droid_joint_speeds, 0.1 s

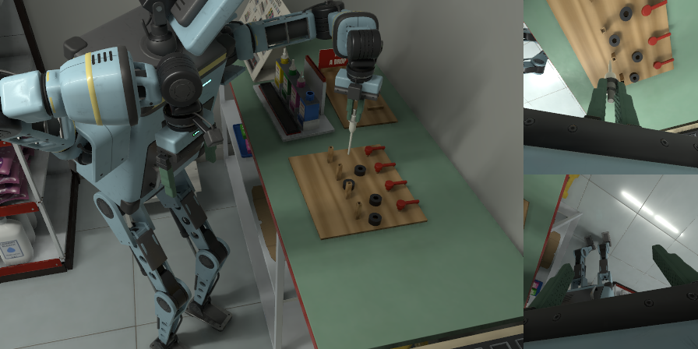R joints 1 137 46 113 -42 88 -131, 356 -244 428, 0 0 -100, 0 -100 0, 110. L joints 117 54 -81 105 99 -103 154, 462 285 291, 1 0 -100, 98 20 1, 13. Torso joints 466. Base. Camera 888 -787 1091, -42 62 -67, 83 56 0

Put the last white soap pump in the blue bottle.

[0.03, 0.00, 0.01, -0.01, 0.01, 0.02, 0.00, 0.00, 0.10, 0.81, 0.06, 0.65, 0.17, -0.08, -0.14, 1.00, -0.007, 0.000, 0.000, 0.00]
